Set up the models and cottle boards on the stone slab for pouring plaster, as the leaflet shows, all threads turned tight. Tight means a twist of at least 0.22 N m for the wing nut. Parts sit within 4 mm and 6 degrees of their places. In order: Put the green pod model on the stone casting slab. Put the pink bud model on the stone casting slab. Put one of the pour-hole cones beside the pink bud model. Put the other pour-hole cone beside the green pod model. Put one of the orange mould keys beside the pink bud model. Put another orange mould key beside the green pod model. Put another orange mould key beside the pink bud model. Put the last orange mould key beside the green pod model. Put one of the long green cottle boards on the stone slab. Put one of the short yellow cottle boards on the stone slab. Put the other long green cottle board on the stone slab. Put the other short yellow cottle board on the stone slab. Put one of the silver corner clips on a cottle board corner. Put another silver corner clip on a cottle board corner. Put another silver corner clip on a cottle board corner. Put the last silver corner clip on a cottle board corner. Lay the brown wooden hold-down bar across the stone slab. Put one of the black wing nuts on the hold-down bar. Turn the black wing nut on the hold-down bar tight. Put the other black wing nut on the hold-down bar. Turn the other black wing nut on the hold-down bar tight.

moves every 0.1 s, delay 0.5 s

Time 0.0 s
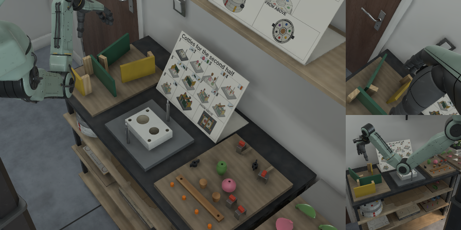C547 R416779642500600500566500575115t519487648i527625649m505626650r484626645e396780553

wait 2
Ri501500500m501500500r500488501
Ri502500500m502500500r500451492
Ri503500500m502500500r502430465
Rm502500500r503440438
Rr504471444
Rr501494469
hold
Ri500499500r500500498
R510504490t500504501i500494501m500496500
R525509475500501500500t500507501i500491501m500493500
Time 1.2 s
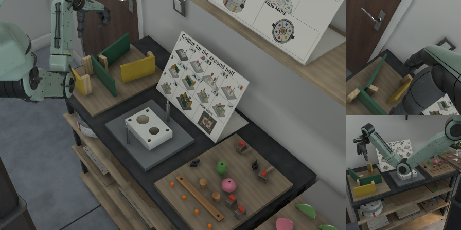C547 R416779642500600500566500575115t519487647i530625649m507626650r485554611e396780553

R534513465500502500500t500510501i500489500m500490500
R537514463500503500500t500510500i500489500m500489500
R536514464t500510500i500490500m500489500
R535514465499502500500t500510500i500490500m500489500
R535514465499503500500t500511500i500489500m500489500
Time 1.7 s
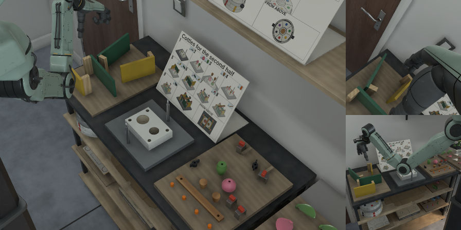C547 R418779640500600500566500575115t520488648i530623650m508625650r487548580e397781552

R535514464500503500500t500512500i500489500m500489500
R536514463500503500500t500511500i500495500m500489500
R536514464499503500500t500509500i500496500m500495500
R535514464499504500500t500503500i501497500m500495500
R535514465499504500500t500502500
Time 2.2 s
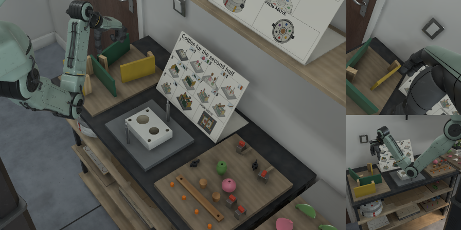C547 R437787621500600500569500573084t520503649i530605650m508608650r487548580e406791537

R535513465500503499500t500503500i500498500m500497500r500500499
R536513464500503499500t501515498i499492499m500492498r500500497
R536514463499504500500t499500500i500499500m500499500r499500500
R535514464499504500500t500497500i500501500m500502500r500500501
R535514465500503499500t499493501
